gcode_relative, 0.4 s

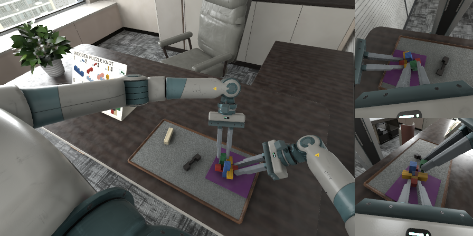R 522 -231 50, -29 72 -63, 93 37 0, 21. L 528 -164 92, -54 -21 -81, -37 93 0, 21. Base. Camera 98 -269 746, 57 40 -72, 51 -86 -8

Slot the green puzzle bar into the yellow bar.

T1 G91 G1 X0.0 Y0.0 Z0.0 A0.0 B0.0 C0.0 S0.0
T2 G91 G1 X-7.7 Y-3.8 Z0.4 A0.0 B0.0 C0.0 S0.0
